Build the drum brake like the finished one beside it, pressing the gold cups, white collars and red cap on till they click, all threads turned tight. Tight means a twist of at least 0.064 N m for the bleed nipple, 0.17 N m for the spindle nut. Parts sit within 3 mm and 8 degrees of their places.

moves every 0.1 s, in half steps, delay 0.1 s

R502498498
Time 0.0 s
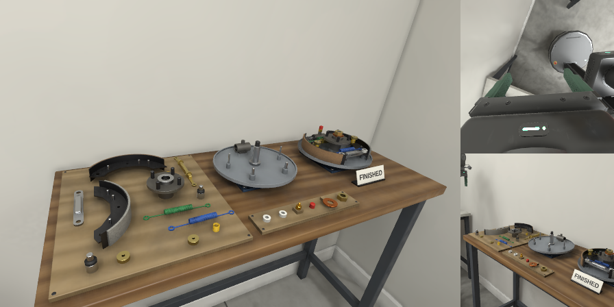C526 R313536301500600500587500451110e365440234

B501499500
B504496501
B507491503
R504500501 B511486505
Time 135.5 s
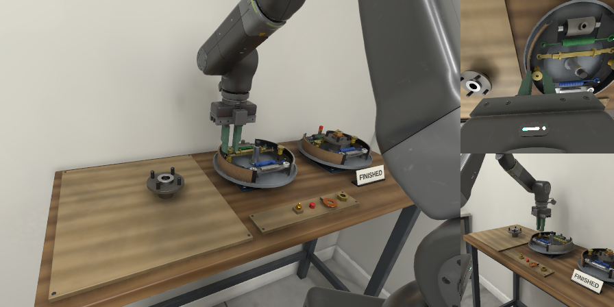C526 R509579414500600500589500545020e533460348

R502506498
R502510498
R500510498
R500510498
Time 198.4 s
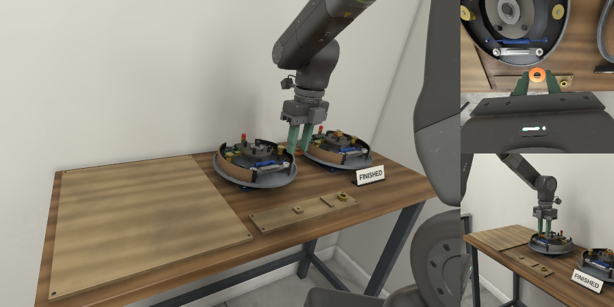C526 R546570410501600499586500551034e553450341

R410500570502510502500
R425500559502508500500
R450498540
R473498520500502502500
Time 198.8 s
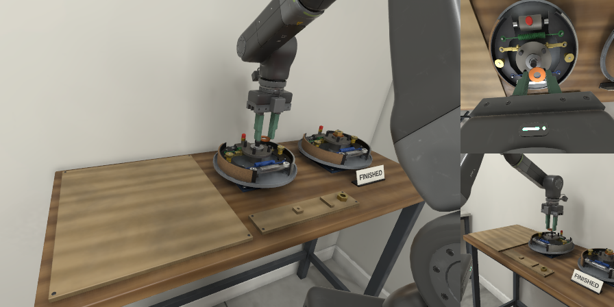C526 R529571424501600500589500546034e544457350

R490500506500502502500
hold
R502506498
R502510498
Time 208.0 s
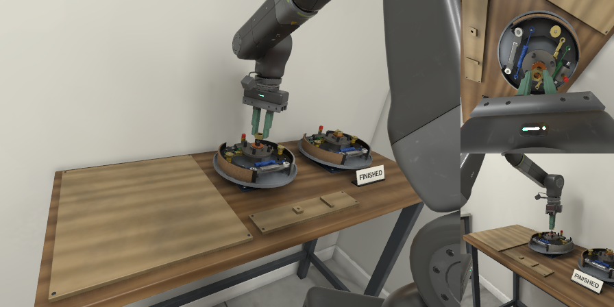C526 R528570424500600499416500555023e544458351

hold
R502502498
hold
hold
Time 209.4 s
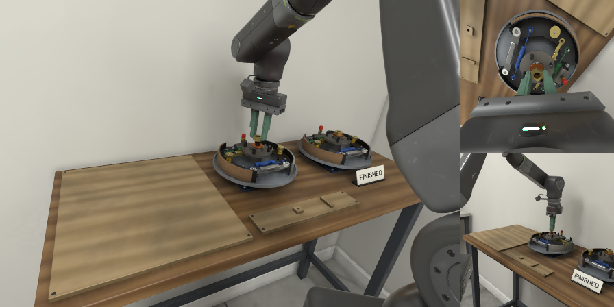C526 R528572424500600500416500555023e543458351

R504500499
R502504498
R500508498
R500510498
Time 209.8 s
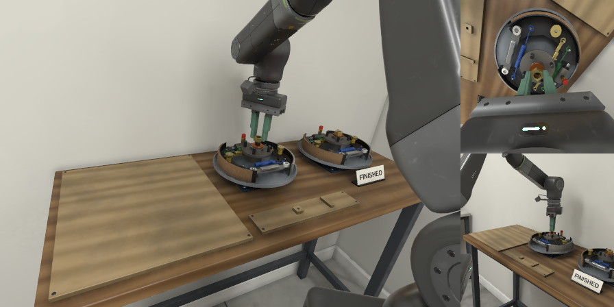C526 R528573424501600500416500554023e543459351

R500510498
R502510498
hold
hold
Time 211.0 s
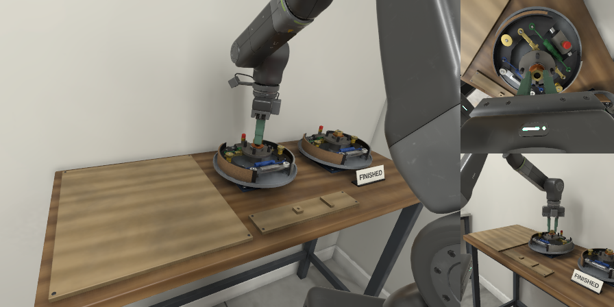C526 R528574424501600500551500586023e543459352

R500500498502612500500
R500500498502612500500
R500498498502614500500
R500498498502614500500
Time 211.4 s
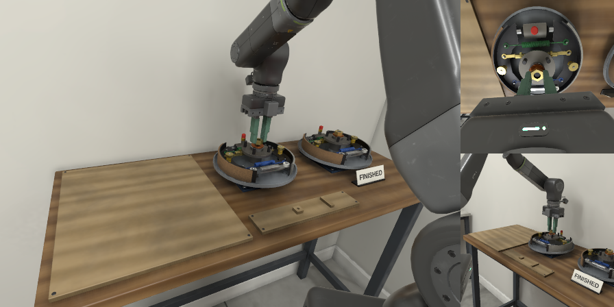C526 R528574424501600500596499528023e543459352

R500498498502612500500
R500498498502612500500
R502498498502612500500
R502498498502612500500
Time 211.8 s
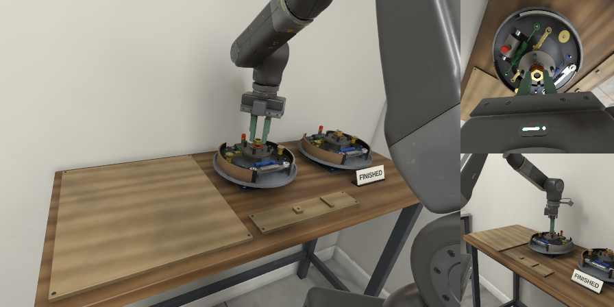C526 R528574424500600500578500437023e543459352

R502498498502612500500
R502498498502612500500
R502498498502612500500
R502498498502612500500
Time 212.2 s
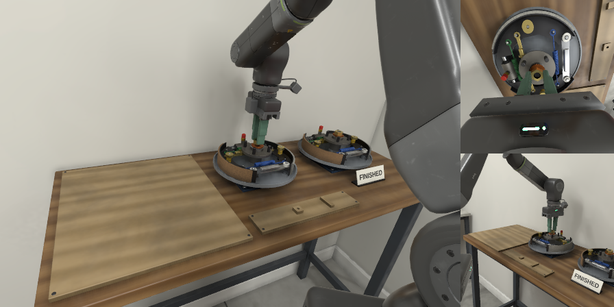C526 R528574424500600500515500401023e543459352

R502498498502612500500
R502500498500606500510
R503500497500566500500
hold
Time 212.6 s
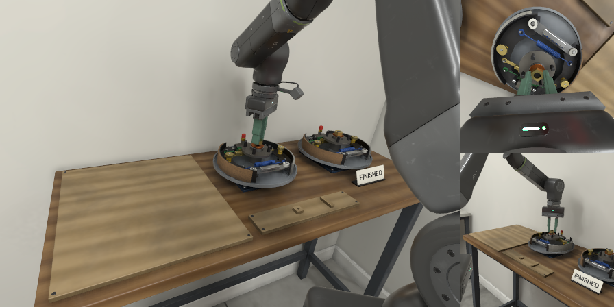C526 R528574424500600500446500416023e543459352

hold
R502498498500500500500
hold
R500498498
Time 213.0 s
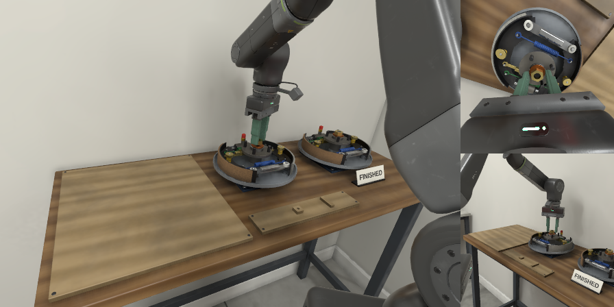C526 R528575424500600500446500416033e543459352

hold
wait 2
R502498498500452500500
R503498497500402500500
R503498497500386500500
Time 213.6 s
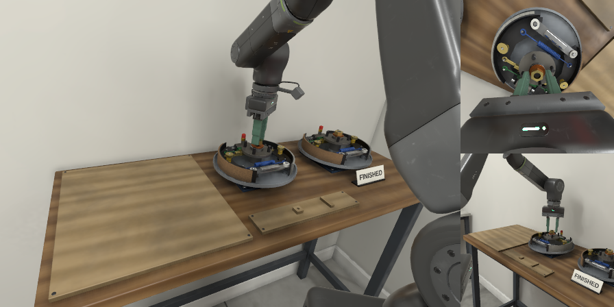C526 R528575424500600500479500402033e543459352

R502498498500386500500
R502500498500386500500
R500500498500386500500
R500498498500386500500
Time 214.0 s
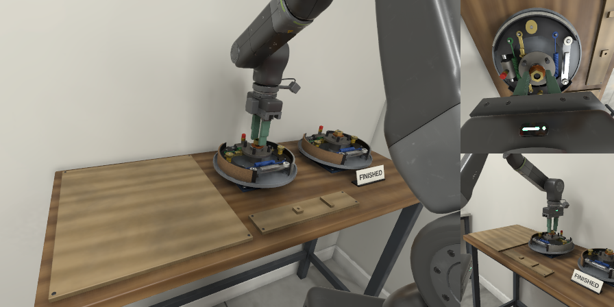C526 R528575424501600500561500421033e543459352

R502498498500386500500
R502498498500386500500
R503498497500386500500
R501498496500386500500
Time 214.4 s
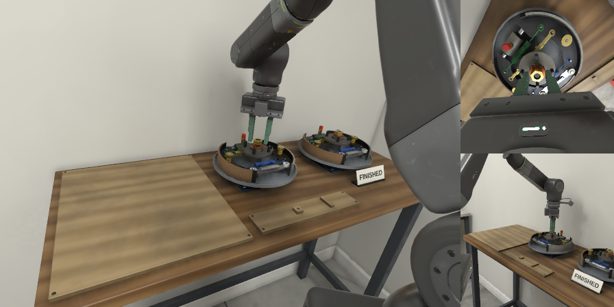C526 R528575424501600500600499496033e543459352

R500498498500386500500
R502498498500386500500
R502498498500386500500
R500498498500384500500
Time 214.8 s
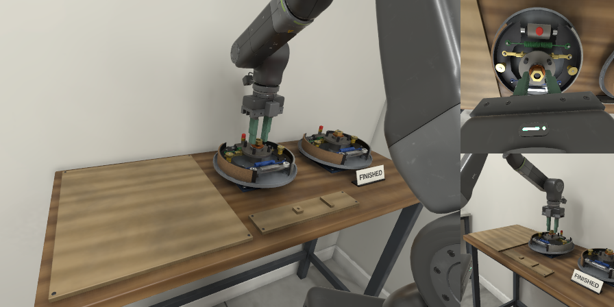C526 R528575424500600500568500574033e543459352

R500498498500384500500
R503498497500386500500
R503498497500386500500
R502498498500386500500
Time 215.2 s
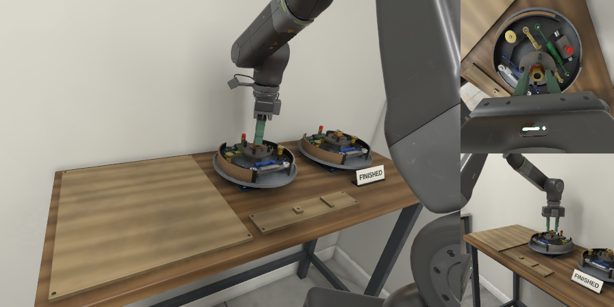C526 R528574424500600500476500597033e543459352

R500498498500386500500
R500498498500386500500
R500498498500386500500
R502498498500386500500
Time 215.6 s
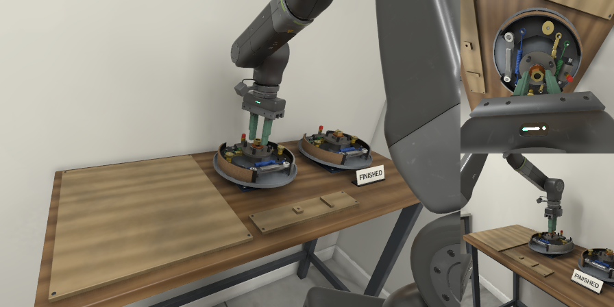C526 R528575424500600500410500544033e543459352

R502498498500394500467
R502498498502434500500
hold
R501498496500496500500
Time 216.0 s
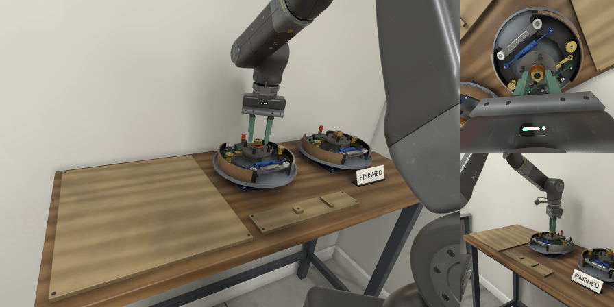C526 R528574424500600500400500505025e543459352

hold
hold
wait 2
R503500497500550500500
R503500497500598500500
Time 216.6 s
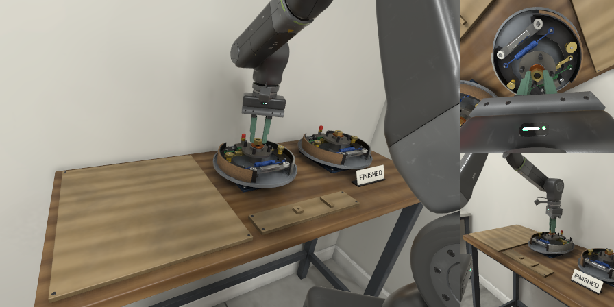C526 R528574424500600500400500510023e543459352

R503500497500612500500
R503500497500614500500
R501500496500614500500
R501500496500614500500
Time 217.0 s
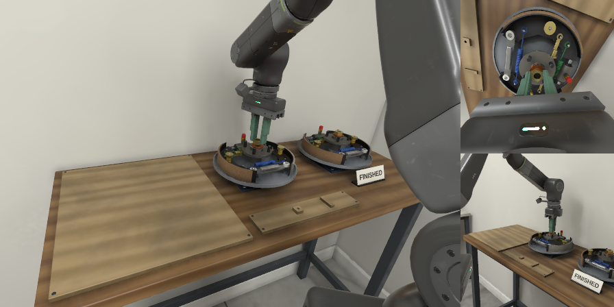C526 R528575424501600500451500587023e543459352

R501500496500614500500
R500500498500616500500
R502500498502616500500
R502500498502614500500
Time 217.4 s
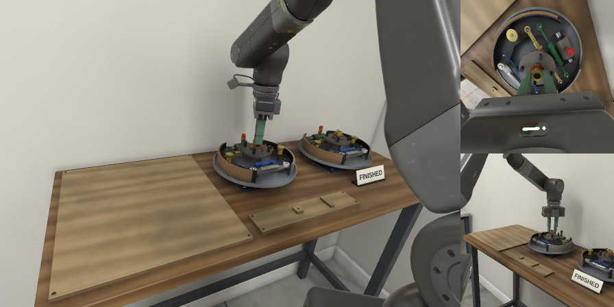C526 R528575424500600500536500593023e543459352

R502500498500614500500
R500500498500614500500
R500500498502614500500
R500500498502614500500
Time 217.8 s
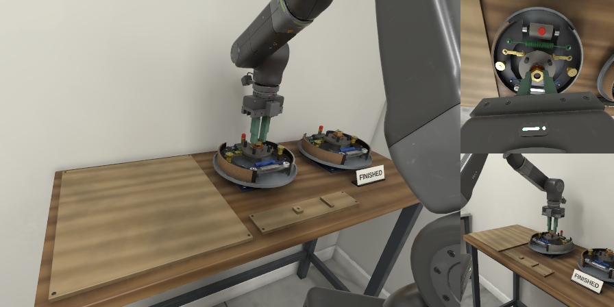C526 R528575424500600500590500543023e543459352

R502500498500614500500
R502500498500614500500
R502500498502616500500
R502500498500616500500
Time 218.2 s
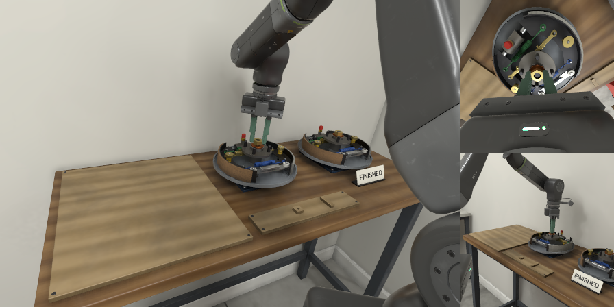C526 R528575424500600500591500458023e543459352

R502500498500614500500
R502500498502614500500
R502500498500614500500
R503500497500614500500
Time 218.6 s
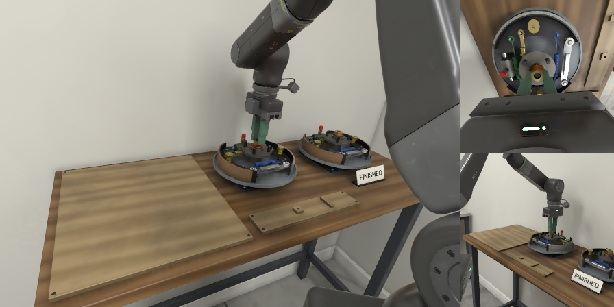C526 R528575424500600500516500401023e543459353

R503500497500614498500
R503500497500606500510
R503500497500566500500
R503498497500524498500
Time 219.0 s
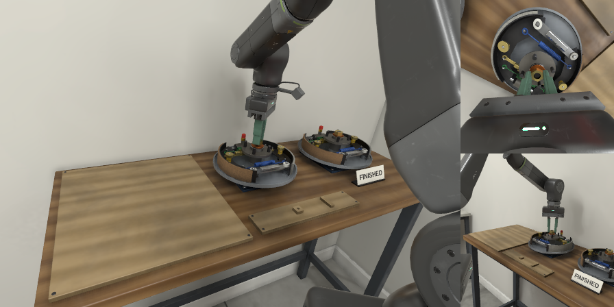C526 R528575424500600500447500415023e543459352

hold
hold
hold
hold
hold
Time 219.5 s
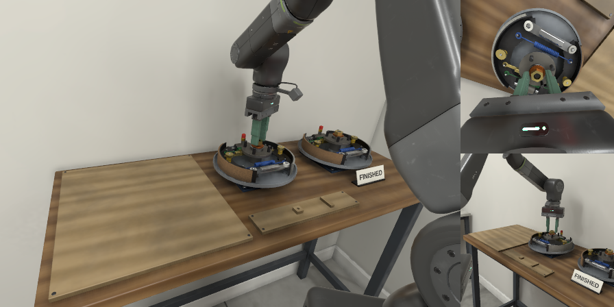C526 R528575424501600500446500416033e543459352

R500500498500452500500
R500500498500402500500
R502498498500386502500
R502496498500386502500
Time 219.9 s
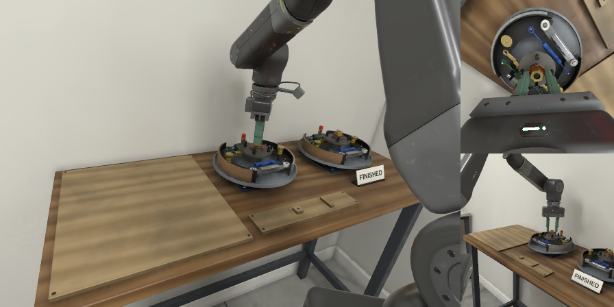C526 R528575424500600500501500400033e543459352

R502498498500386500500
R500498498500386500500
R500498498500386500500
R502498498500386500500
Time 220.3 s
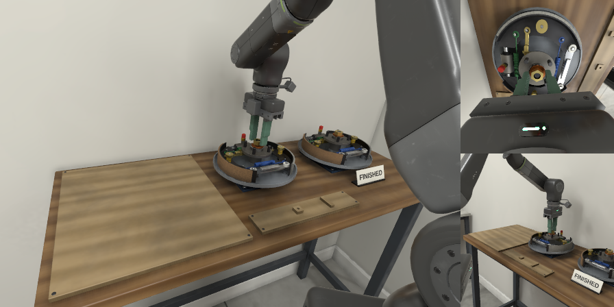C526 R528575424500600500577500436033e543459352

R503498497500386500500
R503498497500386500500
R500498498500386500500
R500500498500386500500
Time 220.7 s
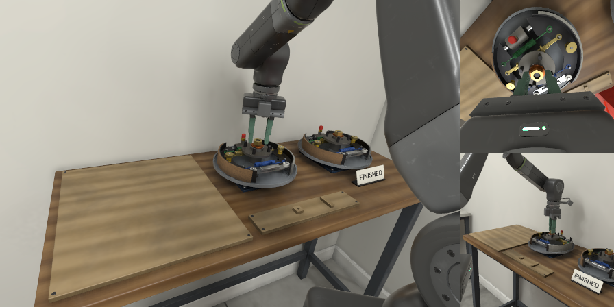C526 R528575424500600500596500528033e543459352

R500500498500386500500
R502498498500386500500
R502498498500384500500
R503498497500384500500
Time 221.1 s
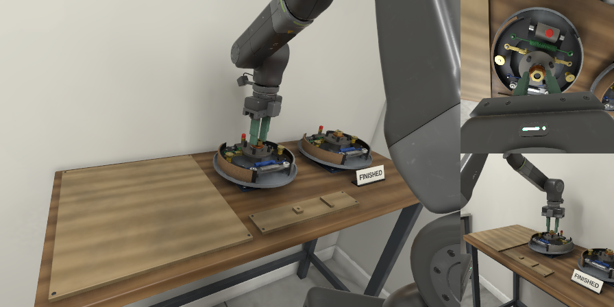C526 R528575424500600500539500592033e543459353

R501498496500386500500
R500498498500386500500
R502498498500386500500
R502498498500386500500
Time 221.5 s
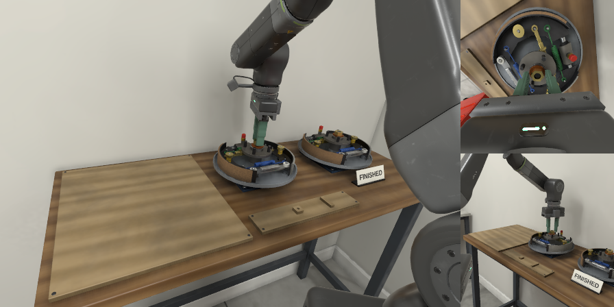C526 R528575424500600500465501594033e543459353

R502498498502386500500
R500498498502386500500
R501498496500386500500
R500498498500394500467
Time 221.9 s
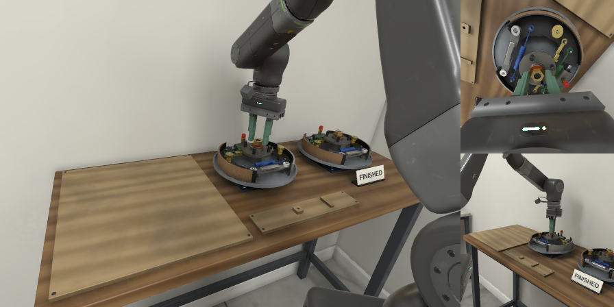C526 R528575424500600500406500534033e543459352

R502498498500434500500
hold
R502498498500496500500
hold
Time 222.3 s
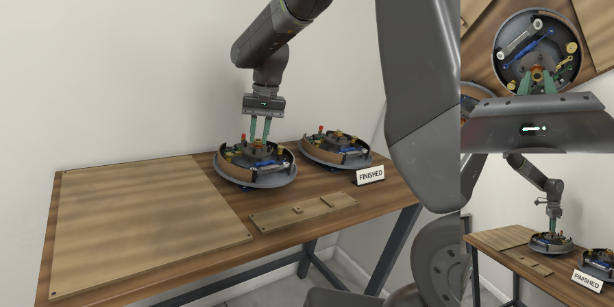C526 R528575424500600500400500505023e543459352

hold
R502498498500550500500
R502498498500598500500
R502498498500612500500
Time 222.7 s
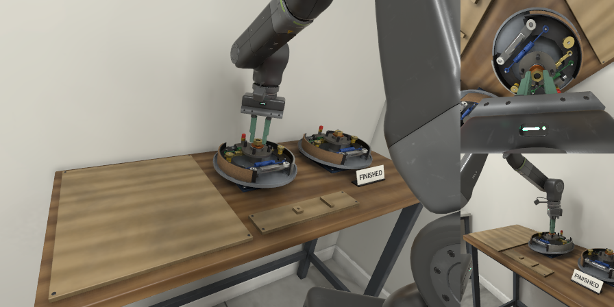C526 R528575424500600500408500540023e543459352

R502498498500614500500
R502498498500616500500
R502498498500614500500
R502498498500614500500
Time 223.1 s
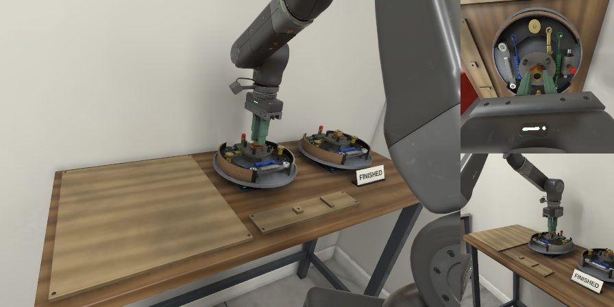C526 R528575424500600500482500598023e543459353

R503498497500614500500
R503498497500614500500
R503498497500614500500
R503498497500614500500
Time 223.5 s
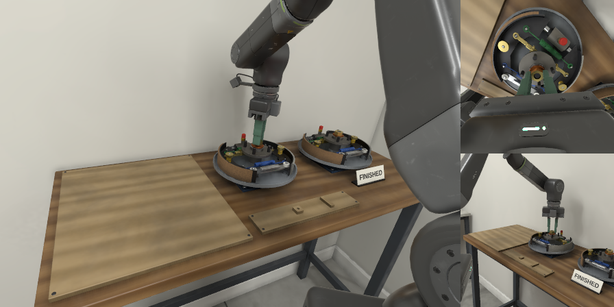C526 R528575424500600500555500584023e543459352

R503498497500616500500
R503498497500616500500
R503498497500614500500
R503498497500614500500
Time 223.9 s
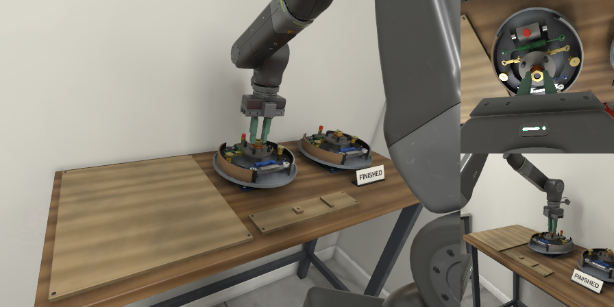C526 R528575424500600500600500501023e543459352

R503498497500614500500
R503498497500614500500
R503498497500614500500
R503498497500614500500
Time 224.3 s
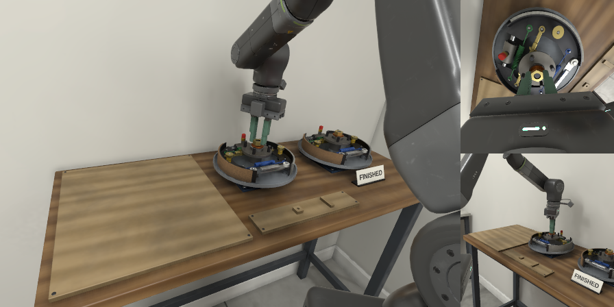C526 R528575424500600500565500424023e543459352

R503498497500614500500
R501498496500614500500
R501498496500616500500
R500498498500616500500
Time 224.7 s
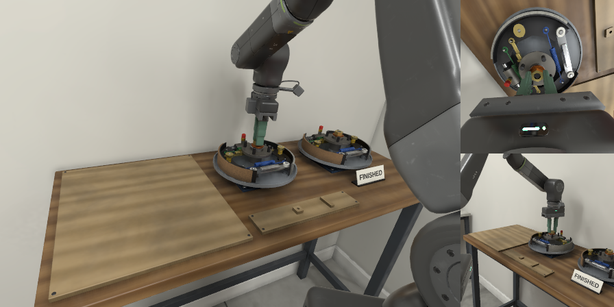C526 R528575424500600500483500401023e543459352

R502498498500606500510
R502498498500566500500
hold
hold
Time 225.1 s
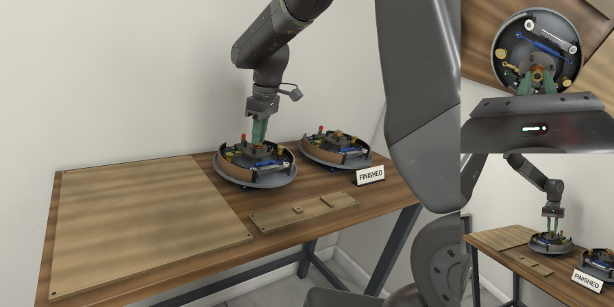C526 R528575424500600500446500416033e543459353

hold
hold
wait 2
R501498496500452500500
R501498496500404500500
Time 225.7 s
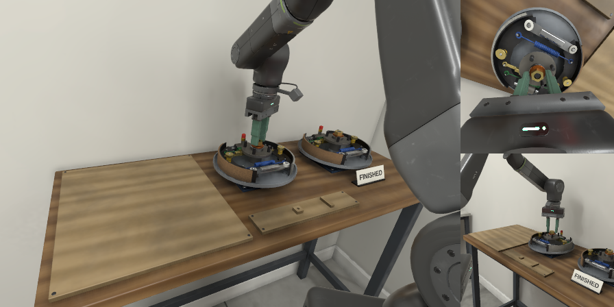C526 R528575424500600500459500409033e543459353

R500498498500388500500
R502498498500386500500
R502500498500386500500
R502498498500386500500
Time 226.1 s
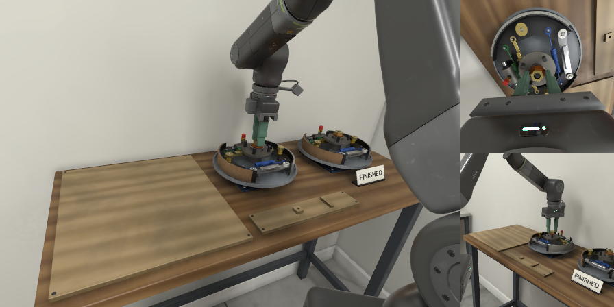C526 R528575424501600500542500409033e543459353

R500498498500386500500
R500498498500386500500
R503498497500384500500
R503498497500384500500
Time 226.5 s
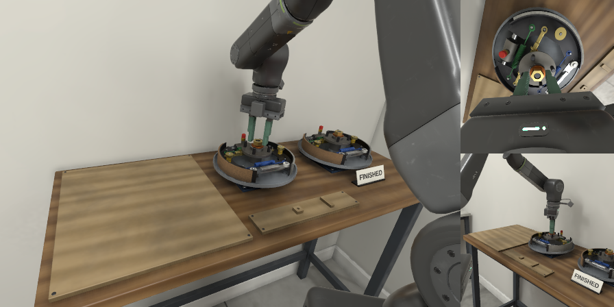C526 R528575424500600500599500486033e543459352

R502498498500386500500
R500498498500386500500
R500498498500386500500
R500498498500386500500
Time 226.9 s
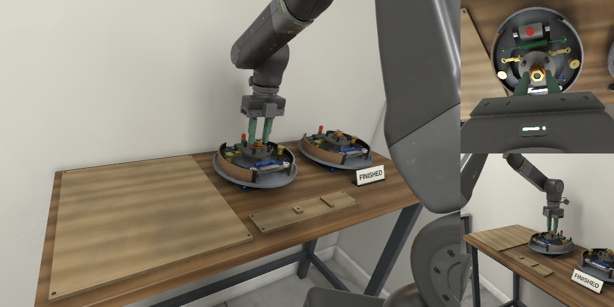C526 R528575424500600500575500566033e543459352

R502498498500386500500
R502498498500386500500
R502498498500386500500
R501498496500386500500
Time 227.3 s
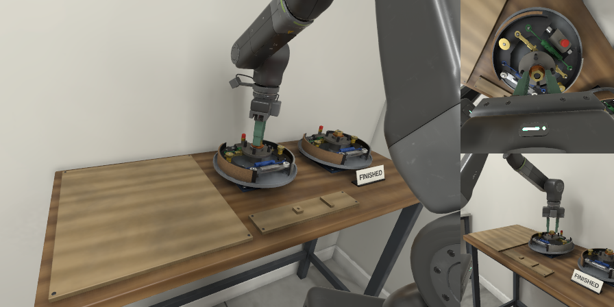C526 R528575424500600500508500600033e543459353

R501498496500386500500
R502498498500386500500
R502500498500386500500
R502500498500386500500
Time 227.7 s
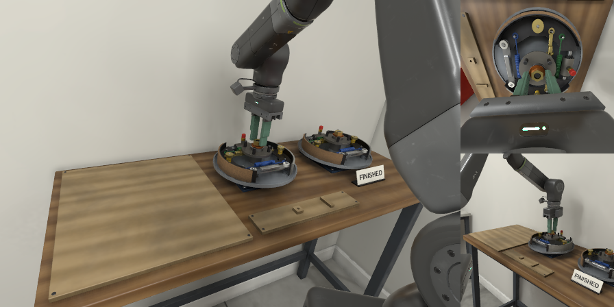C526 R528575424500600500429500571033e543460353

R500498498500386500500
R500498498502394500467
R501498496502434500500
R503498497500476500500
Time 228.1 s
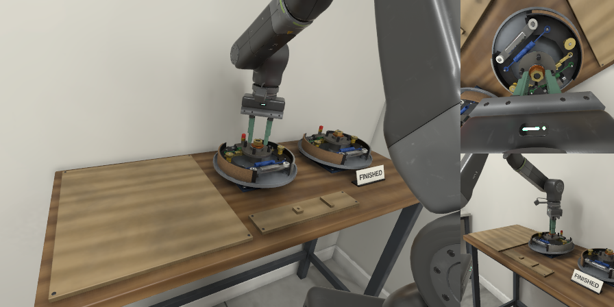C526 R528575424500600500400500507033e543459352

hold
hold
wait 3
R502498498500548500500
R502498498500598500500
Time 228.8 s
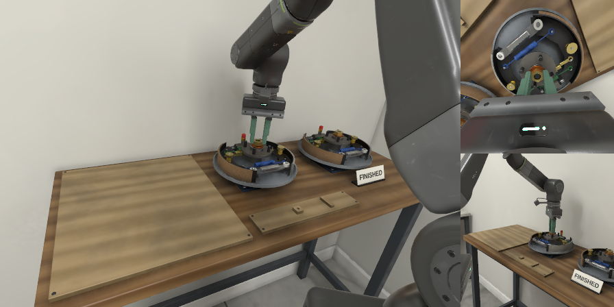C526 R528575424500600500400500510023e543459353

R502498498500614500500
R502498498500614500500
R502498498500614500500
R502498498500616500500
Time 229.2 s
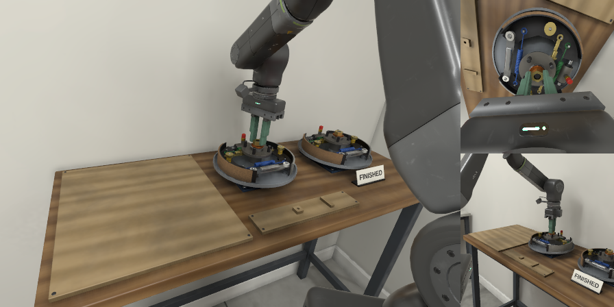C526 R528575424500600500442500581023e543459353

R502498498500616500500
R504498499500614500500
R505498497500614500500
R505498497500614500500
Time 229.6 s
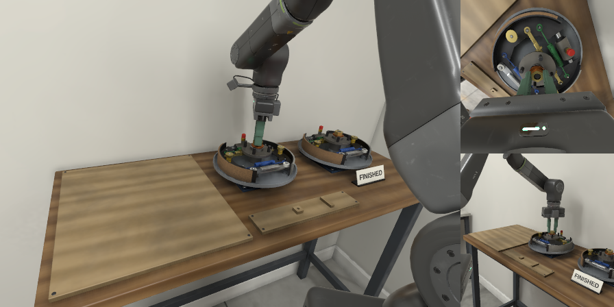C526 R528575424500600500525500597023e543459353

R503498497500614500500
R503498497500614500500
R503498497500614500500
R503498497500614500500
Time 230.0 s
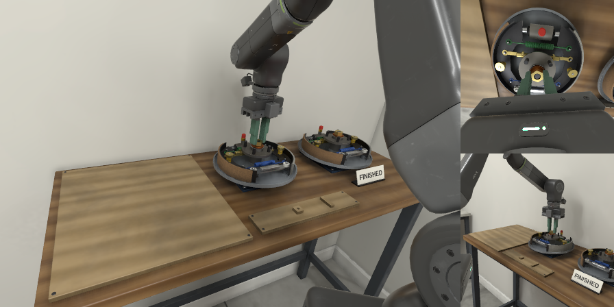C526 R528575424500600500590500543023e543460353

R503498497500616500500
R503498497500616500500
R503498497500614500500
R501498496500614500500
